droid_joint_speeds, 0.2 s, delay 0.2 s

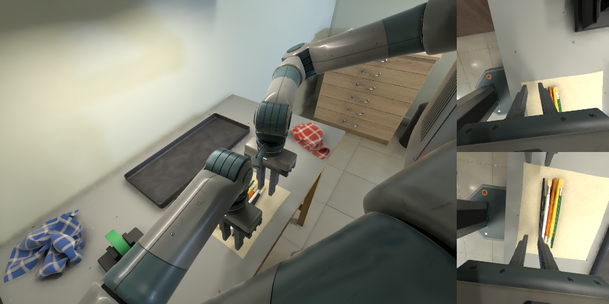R joints 65 9 -97 117 -117 95 20, 380 45 843, 1 -4 -100, 100 -2 1, 26. L joints 51 53 -83 137 55 -90 -8, 368 231 833, 1 0 -100, 100 -2 1, 29. Torso joints 773. Base. Camera 194 431 1378, 48 -56 -67, -79 -61 -5

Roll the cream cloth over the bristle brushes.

[-0.13, 0.10, -0.11, 0.02, -0.21, -0.11, -0.03, 0.79, -0.11, -0.07, -0.07, -0.10, -0.16, 0.05, 0.00, 0.77, 0.001, 0.000, 0.000, 0.00]
